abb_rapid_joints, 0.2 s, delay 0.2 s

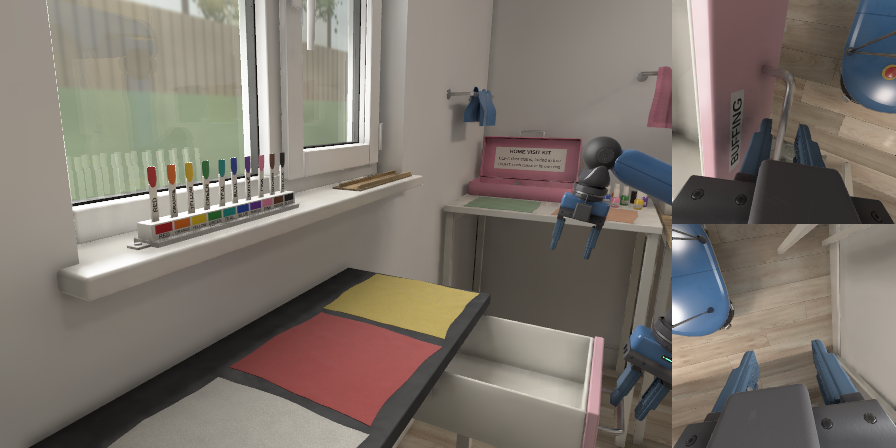R joints -15 -7 122 -3 -105 -76, 403 -140 862, 17 0 -99, 99 0 17, 61. L joints 0 -35 111 0 -55 -90, 276 215 706, 34 0 -94, -94 1 -34, 28. Torso joints 686. Base. Camera 354 1043 1163, 48 -84 -23, -87 -50 0
T_ROB_R: MoveAbsJ [-14.9,-7.3,121.7,-2.7,-104.9,-76.1], vmax, fine, tool0;
T_ROB_R: g_MoveTo 61.0;
T_ROB_L: MoveAbsJ [-0.4,-35.2,110.6,-0.2,-55.3,-89.9], vmax, fine, tool0;
T_ROB_L: g_MoveTo 27.7;
Set_torso [685.7];
Set_base [0.0,0.0,0.0];

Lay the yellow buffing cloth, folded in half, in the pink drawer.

T_ROB_L: MoveAbsJ [-0.8,-38.9,122.3,-0.4,-63.2,-89.5], vmax, fine, tool0;
